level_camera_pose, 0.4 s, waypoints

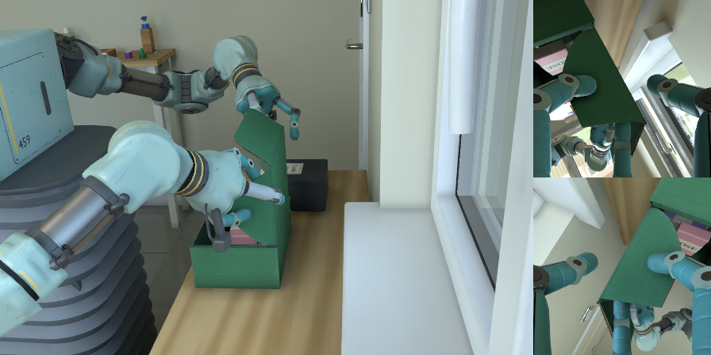R -38 355 754, 52 55 66, -81 8 58, 54, tips 0 -35 146, 30 19 147, -29 17 146. L -6 353 1006, 32 55 -77, 94 -7 34, 54, tips 0 36 147, 30 -19 146, -30 -16 146. Base. Camera 1319, -3 40 92, 100 7 0
R490589438552555566419508558054t500500500i500500500m500500500 L498588502532555423594493534054t500500500i500500500m500500500 B500500500

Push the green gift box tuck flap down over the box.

R494583435545538581419478555054i500499499m499501500 L503583504522538410592522532055i500501500m499499500
